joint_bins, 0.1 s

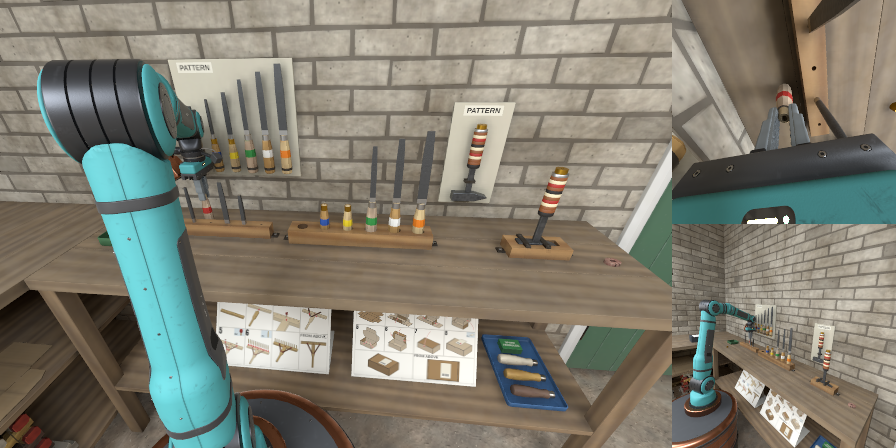R joints 0 5 101 0 73 -66, 700 -1 109, 0 0 -100, -92 40 0, 15. Camera -296 -140 507, 83 -26 -49, -31 -95 -1

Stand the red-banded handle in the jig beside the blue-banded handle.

129 127 124 128 133 127 0
